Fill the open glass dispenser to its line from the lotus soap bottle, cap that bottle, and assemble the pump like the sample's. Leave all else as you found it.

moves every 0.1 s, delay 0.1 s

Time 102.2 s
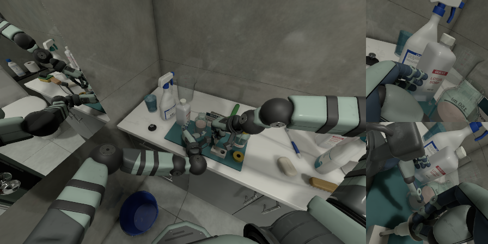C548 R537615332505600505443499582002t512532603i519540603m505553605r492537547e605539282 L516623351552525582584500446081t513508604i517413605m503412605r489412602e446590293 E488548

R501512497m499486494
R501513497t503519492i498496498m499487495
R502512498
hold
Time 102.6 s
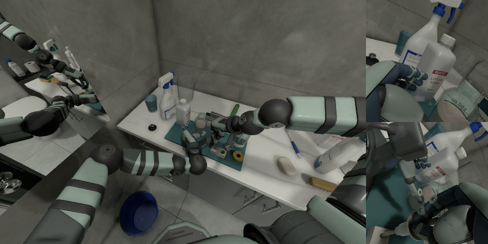C548 R536615332505600505443498582001t512533603i519539603m506554605r492537547e605539283 L517623351552525582584500446081t513508604i517413605m503412605r489412602e446590293 E488548

hold
hold
hold
hold
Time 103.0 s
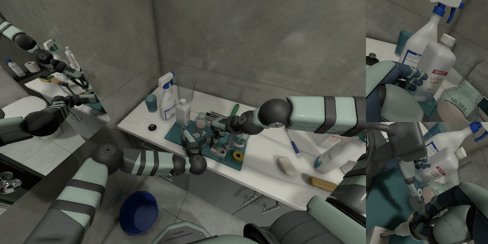C548 R536615332505600505443498582001t512533603i518540603m505554605r492537547e605539283 L517623351552525582584500446081t513508604i517413605m503412605r489412602e446590293 E488548

R503503498
R503494498
R502488498
R499481497t502515494i500497499m499488496
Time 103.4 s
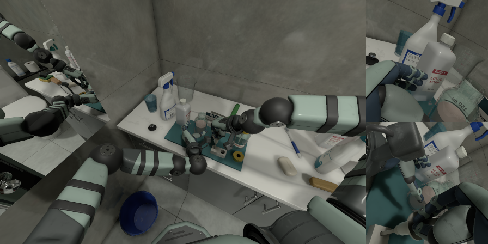C548 R537614332506600504443500582002t513533603i518540603m505554605r492537547e605538281 L516623351552526582584500446081t513508604i517413605m503412605r489412602e446590292 E488548

R498475496t502512495i500498499m499489496
R498469499 L499500498
R497465508500499500500 L503505506
R495464518500497500500t501512496 L509511515
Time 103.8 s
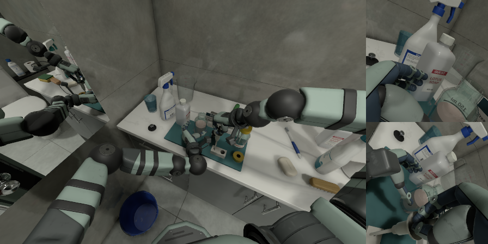C548 R537603332505600504443500582002t513533603i519541603m504555606r492537547e604533277 L517623351552525582584500446081t513508604i517413605m503412605r489412602e446590292 E488548

R492465526499496500500 L513512521
R489466529499495500500 L513510522
R486468532500494500500 L511506518
R484471533501494500500 L508504513
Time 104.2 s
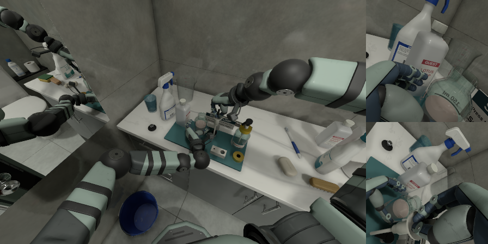C548 R533589343505600503438501578002t513533604i519541603m504555606r492537547e597527279 L522628360552526582584500446081t513508604i517413605m503412605r489412602e453596290 E488548

R484476534500494500500e473494520 L504502506
R484482534500494500500t500512495
R487491529500495500500
R491497522501497500500t500514494m500488495
